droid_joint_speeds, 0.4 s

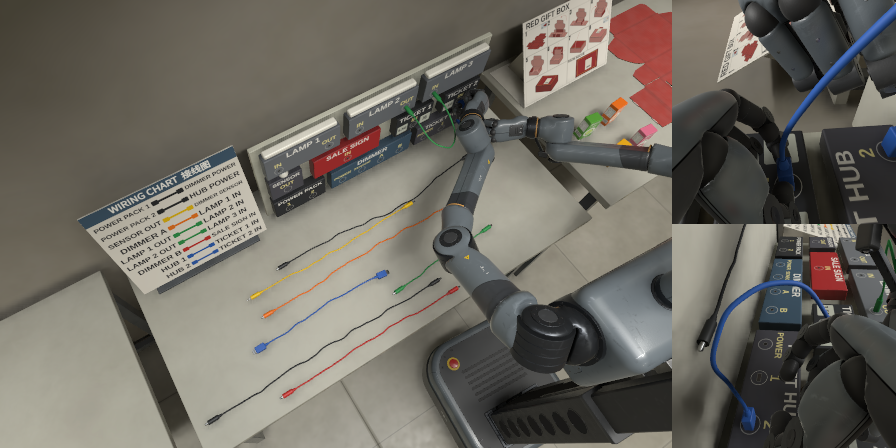R joints 41 60 -68 85 13 14 -3, 689 -176 86, 81 13 -57, 0 97 23, 15, tips 17 25 107, 26 67 109, 6 44 75, -13 41 67. L joints 59 10 -60 55 9 -17 -7, 766 -131 153, 82 0 -57, -14 97 -21, 5, tips 16 -30 107, 25 -58 109, 6 -45 64, -14 -43 56. Torso joints 642. Base. Camera 95 638 1279, 38 -19 -90, -45 -89 0

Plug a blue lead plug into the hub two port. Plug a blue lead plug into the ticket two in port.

[0.00, 0.00, 0.00, 0.00, 0.00, 0.00, 0.00, 0.84, 0.000, 0.000, 0.000, 0.000, 0.000, 0.000, 0.000, 0.000, 0.000, 0.000, 0.000, 0.000, 0.01, -0.02, 0.01, -0.04, -0.01, 0.02, 0.00, 1.00, 0.000, 0.000, 0.000, 0.000, 0.000, 0.000, 0.000, 0.000, 0.000, 0.000, 0.000, 0.000, 0.000, 0.000, 0.000, 0.000]
